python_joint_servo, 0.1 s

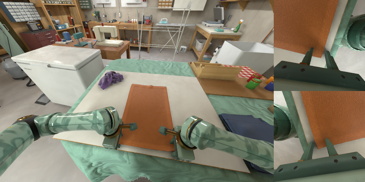R joints 58 42 -71 135 98 -122 35, 348 -134 817, 7 8 -99, 100 1 7, 40. L joints 60 39 -72 134 99 -123 38, 347 123 817, 7 -6 -100, -100 0 -7, 40. Torso joints 259. Base. Head 8 42. Camera 182 12 1300, 74 10 -67, 14 -99 0
right.servo_j([1.015, 0.732, -1.234, 2.358, 1.708, -2.125, 0.604])
right.gripper.move(0.040)
left.servo_j([1.040, 0.685, -1.265, 2.341, 1.729, -2.155, 0.667])
left.gripper.move(0.040)
torso.move(0.259)
base.move(0.000, 0.000, 0.000)
head.move(0.140, 0.732)

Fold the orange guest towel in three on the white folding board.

right.servo_j([1.012, 0.731, -1.234, 2.355, 1.704, -2.123, 0.600])
right.gripper.move(0.033)
left.servo_j([1.037, 0.685, -1.263, 2.335, 1.725, -2.152, 0.659])
left.gripper.move(0.033)
head.move(0.139, 0.731)
